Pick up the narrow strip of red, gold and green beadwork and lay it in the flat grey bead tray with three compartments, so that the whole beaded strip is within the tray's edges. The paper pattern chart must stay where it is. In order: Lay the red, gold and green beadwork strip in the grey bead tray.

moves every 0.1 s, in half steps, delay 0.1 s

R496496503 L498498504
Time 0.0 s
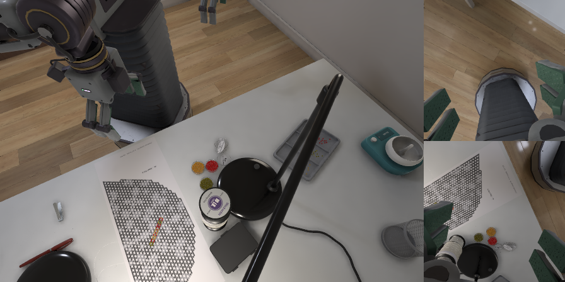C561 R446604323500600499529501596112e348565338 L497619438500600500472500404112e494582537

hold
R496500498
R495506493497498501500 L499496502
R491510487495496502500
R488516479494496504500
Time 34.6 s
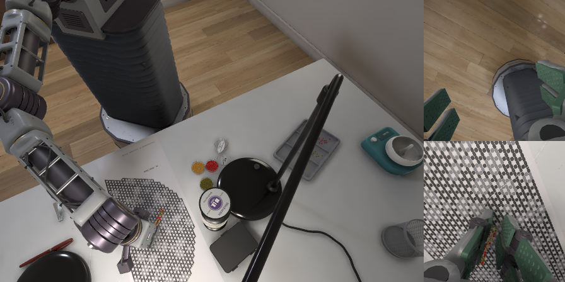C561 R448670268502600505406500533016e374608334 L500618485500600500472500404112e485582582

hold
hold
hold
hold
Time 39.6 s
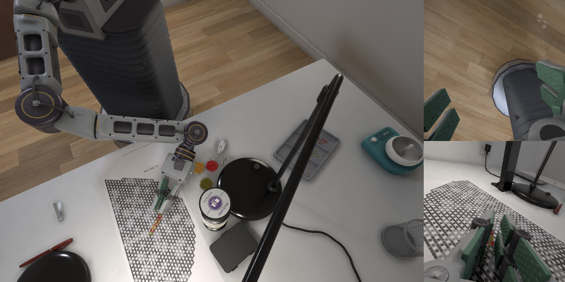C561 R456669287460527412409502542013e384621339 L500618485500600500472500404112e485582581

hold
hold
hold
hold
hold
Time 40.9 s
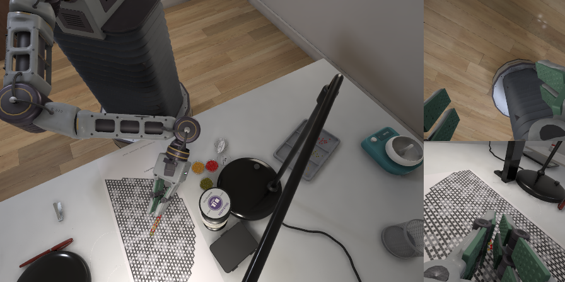C561 R455663285464551422409501542010e377615336 L500618485500600500472500404112e485582581

R492476489526500488500
R493480492521500490500
hold
hold
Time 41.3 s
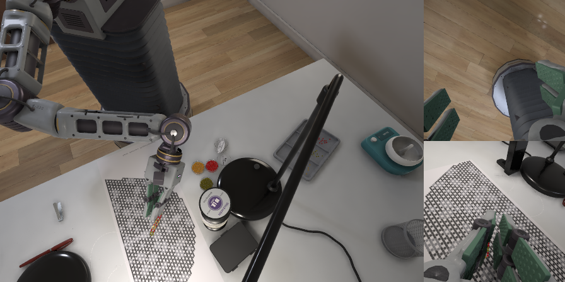C561 R453659282469565431410502543010e373610334 L500618485500600500472500404112e485582581

hold
R501500507491496504508
R502502510483494507500
R504508515477492511500
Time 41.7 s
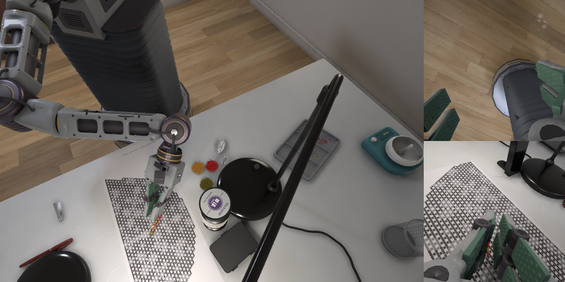C561 R454660283469562428409502541013e372610334 L500618485500600500472500404112e485582581

R504508513472490511500
R504512515473490509500
R503510513476492508500
R503512513478492509500
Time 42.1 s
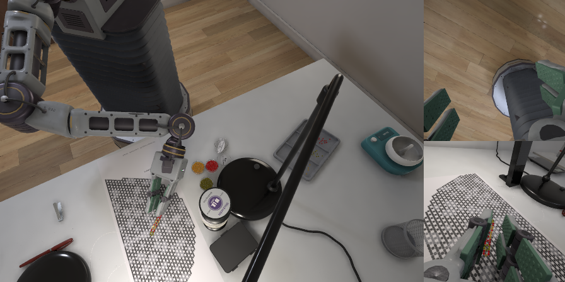C561 R455663285470545416406502534017e374613335 L500618485500600500472500404112e485582581

R501510512480494508500
R502512510484494505500
R501512507487494503500
R499512506490496502500
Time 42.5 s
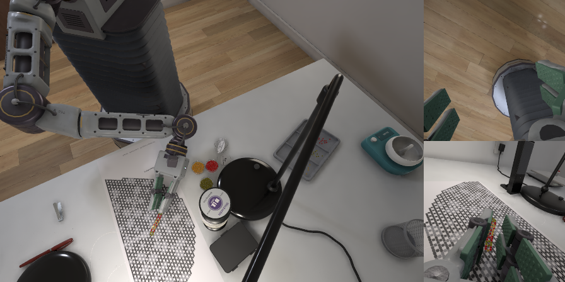C561 R455666287473532409404501529018e376617336 L500618485500600500472500404112e485582581

R499510506492498503500
R500506504
hold
hold
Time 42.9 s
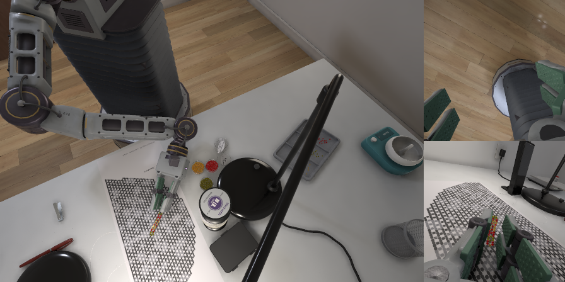C561 R456669288474527408404501528018e376618337 L500618485500600500472500404112e485582581

hold
R497496501500500500496
R497498501
R497500501
R499500502
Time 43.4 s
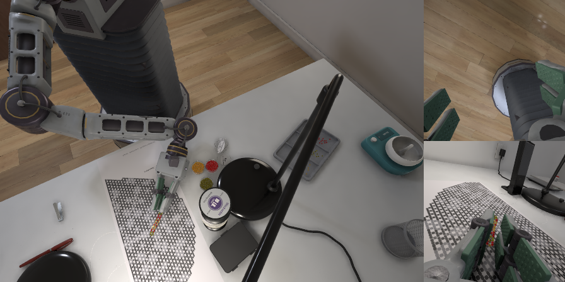C561 R455669288474528408404501528014e376618337 L500618485500600500472500404112e485582581

R499500502
hold
R499500502501498498500
R499500502501498498497
hold
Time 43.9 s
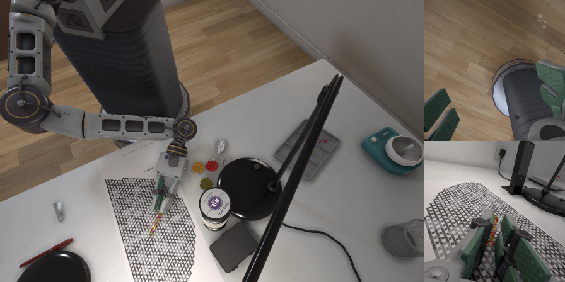C561 R455669288474527407404502527014e376619337 L500618485500600500472500404112e485582581

R499500502500500500500
hold
hold
hold
R499494502
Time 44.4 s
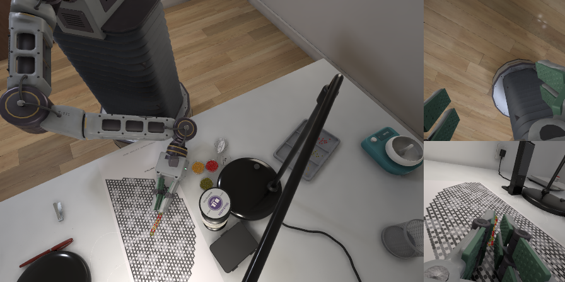C561 R455669288474527407404502527011e376619337 L500618485500600500472500404112e485582581

R499488502
R500482500
R498478499
R496474498503500499500
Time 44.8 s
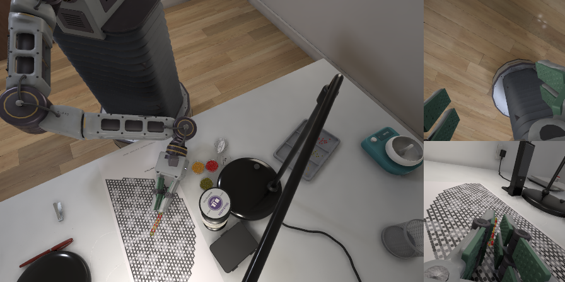C561 R455668288474528407404502527011e376618336 L500618484500600500472500404112e485582581

R496474496508500497500
R495474493513500496500
R496472491516500495500
R496470491519500494500
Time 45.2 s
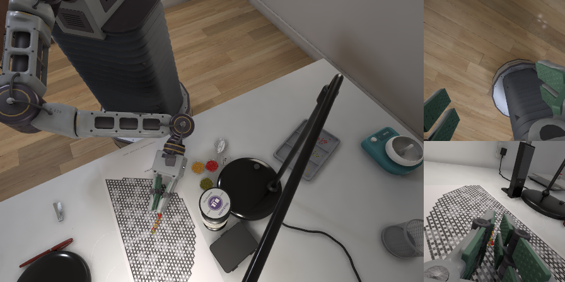C561 R455663286475533409404502527011e373615335 L500618485500600500472500404112e485582581

R496472491521500493500
R494474490521500495500
R496478491518500496500
R497484496511500496500
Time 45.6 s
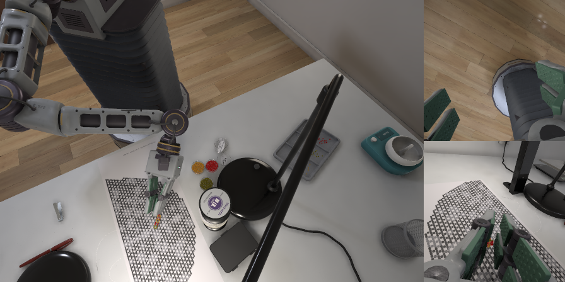C561 R454658284477547415404502527011e369610334 L500618485500600500472500404112e485582581

hold
hold
hold
R499494511503502499500
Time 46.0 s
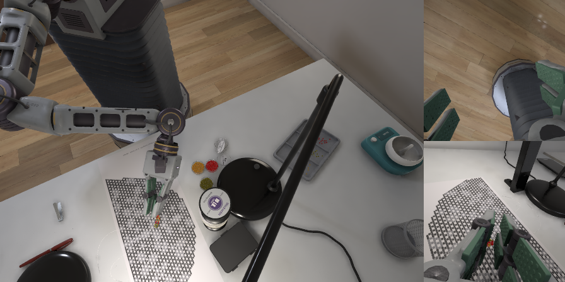C561 R454657283478552417404502527011e368608334 L500618485500600500472500404112e485582581

R499490520505502498500
R500488527508502497500
R499486533510504498500
R500486540513506497500
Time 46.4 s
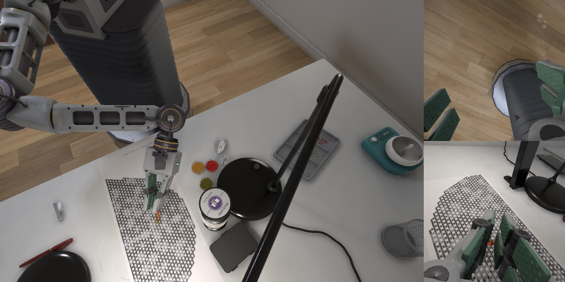C561 R454656287477555420404502528011e368608333 L500618485500600500472500404112e485582581

R499486547515508496500
R496486554515508496500
R495488560515508496500
R491490567516512495500
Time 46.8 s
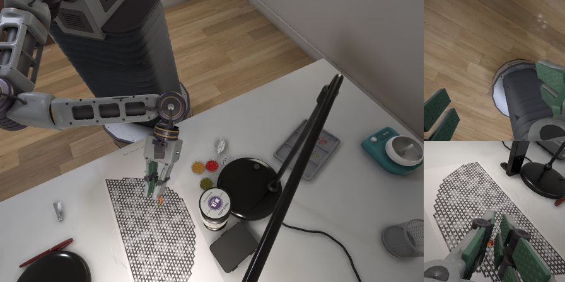C561 R454653296475563427406501533011e369607333 L500618485500600500472500404112e485582581

R487494572516514495500
R488496570514512494500
R491496563513512496500e507498499
R494496557513512496500e513486497
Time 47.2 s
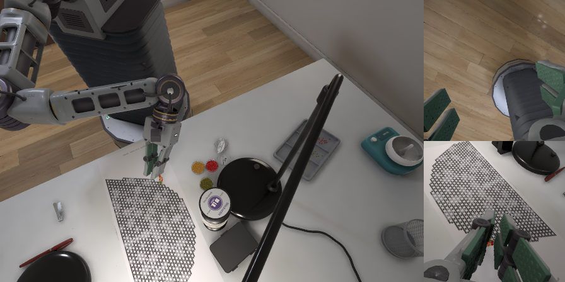C561 R452653311473572437409501541011e368608333 L500618485500600500472500404112e485582581

R500496554512512495500e520478496
R506498550509512496500e524478496
R509496549509512496500e526480497
R510496552512514495500e525488499
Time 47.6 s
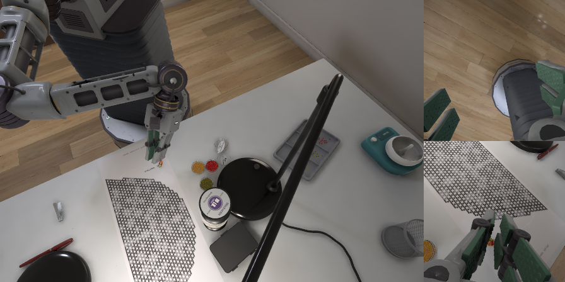C561 R452653322470578445413501548011e371603333 L500618485500600500472500404112e485582581

R522498563513518491500e538490501
R539498575514522489500e552496504
R553496578515524487500e567502509
R560498577518526487500e570508512
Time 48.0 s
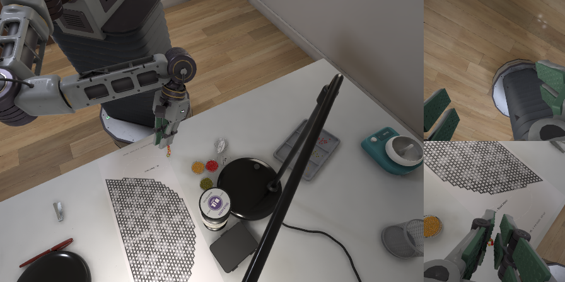C561 R457653335469585457420501559011e379601333 L500618484500600500472500404112e485582581

R567500571516528486500e569502514
R571498564513528487500e572486516
R565496553511524487500e559488516
R538498528504514491500
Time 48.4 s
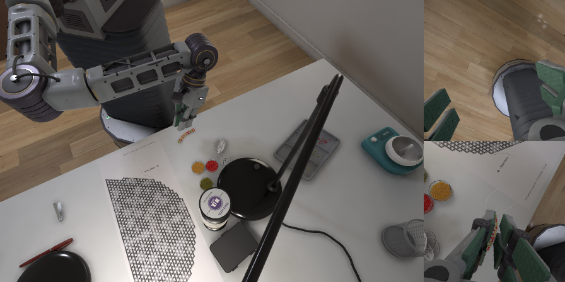C561 R472654351470592474433500575011e393600336 L500618485500600500472500404112e485582581

hold
R496498500501500498500
hold
hold
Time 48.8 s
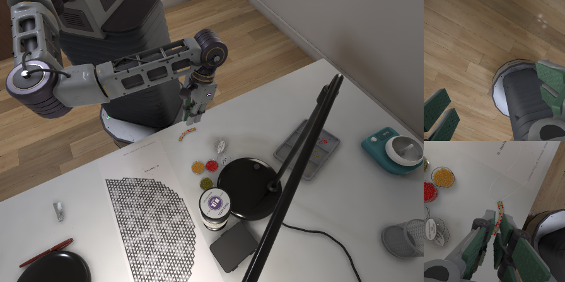C561 R476654354472593478438500579011e397600337 L500618485500600500472500404112e485582582

hold
R500494500496490504513e512492504
R503492499491478509500e526478506
R504492500487470512500e526468506
